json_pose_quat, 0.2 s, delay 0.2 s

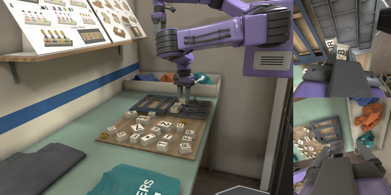R 597 -216 399, 0 0 -100, 0 -100 0, 94. L 395 -20 86, -1 1 -100, -94 33 1, 33. Base. Camera 118 952 452, 43 -84 -33, -90 -44 -5
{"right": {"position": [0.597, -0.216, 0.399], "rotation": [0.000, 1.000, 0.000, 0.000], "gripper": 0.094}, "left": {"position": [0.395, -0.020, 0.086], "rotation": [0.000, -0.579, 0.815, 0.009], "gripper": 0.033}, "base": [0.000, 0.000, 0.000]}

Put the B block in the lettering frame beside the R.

{"right": {"position": [0.596, -0.215, 0.399]}, "left": {"position": [0.435, -0.067, 0.079], "rotation": [0.000, -0.720, 0.694, 0.002], "gripper": 0.024}}
